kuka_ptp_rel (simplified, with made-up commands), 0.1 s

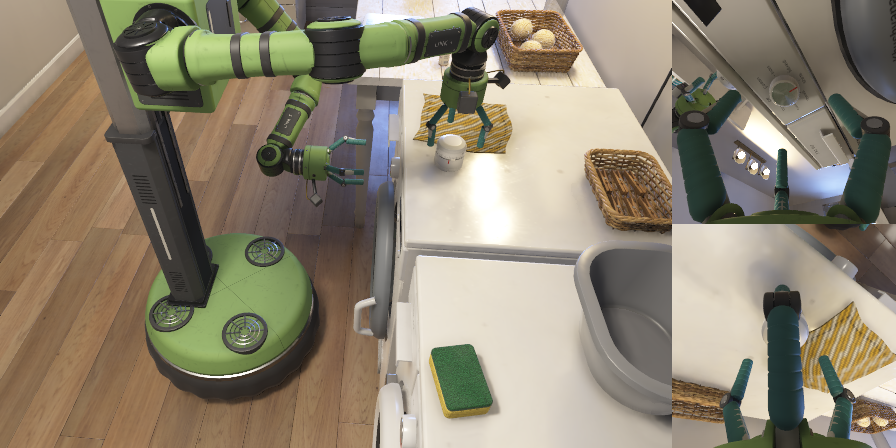R joints 98 8 -109 49 108 -82 157, 604 -73 920, 0 0 -100, -88 47 0, 102. L joints 43 8 -121 93 -45 -109 -161, 423 -5 777, 100 0 0, 0 11 -99, 102. Torso joints 683. Camera 430 -938 1528, -6 70 -72, 100 8 0

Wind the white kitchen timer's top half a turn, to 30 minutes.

R: PTP_REL {A1 0.78, A2 -0.18, A3 0.61, A4 -0.57, A5 0.14, A6 -1.21, A7 -0.26}
R: GRIP(101.6)
L: GRIP(102.0)
